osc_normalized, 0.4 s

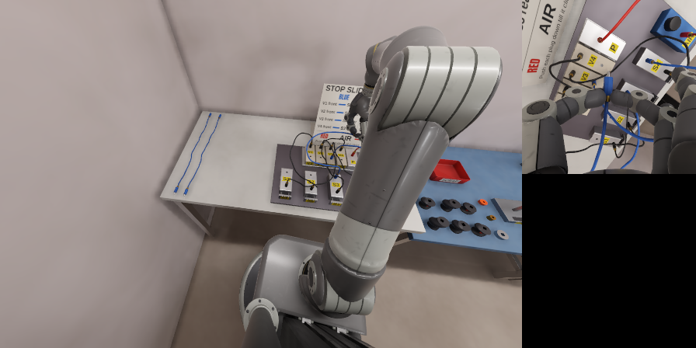R 604 -94 1030, -10 -14 -99, -85 -50 15, 5, tips 0 -16 159, 30 94 177, 0 12 161, -30 95 177. Base. Head 13 57. Camera 8 172 1545, 53 12 -84, 22 -98 0

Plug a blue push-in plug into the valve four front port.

[0.002, -0.006, -0.208, 0.398, 0.227, -0.013, 1.00, 0.000, 0.000, 0.000, 0.000, 0.000, 0.000, 0.000, 0.000, 0.000, 0.000, 0.000, 0.000, 0.000, 0.000, 0.000, 0.000, 0.000]
